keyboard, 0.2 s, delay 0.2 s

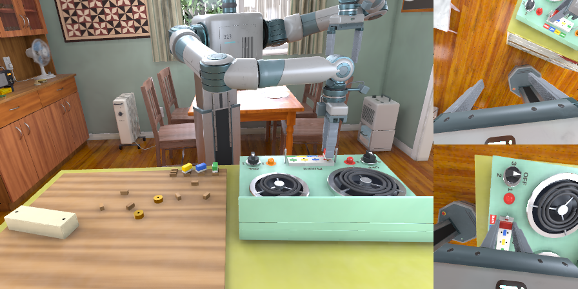R 333 404 827, 0 100 0, -10 0 -100, 35. L 476 178 1144, 0 100 0, -88 0 -47, 128. Base. Camera 507, -2 40 92, 100 5 0

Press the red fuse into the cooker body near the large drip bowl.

R> f12 x35
